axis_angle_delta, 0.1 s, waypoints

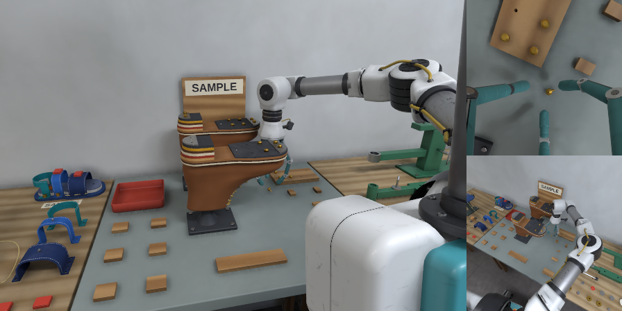R 712 -166 39, 0 0 -100, -97 24 0, 50, tips 0 -32 199, 27 16 199, -27 16 199. Base. Camera -76 247 485, 87 -32 -38, -34 -94 0

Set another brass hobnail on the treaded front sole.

position: -0.1 0.0 0.5; rotation: 0.01 0.01 1.00 6.7; gripper: 5.0; thumb: 0.0 0.0 0.0; index: 0.0 0.0 0.0; middle: 0.0 0.0 0.0
base: 0.0 0.1 0.0
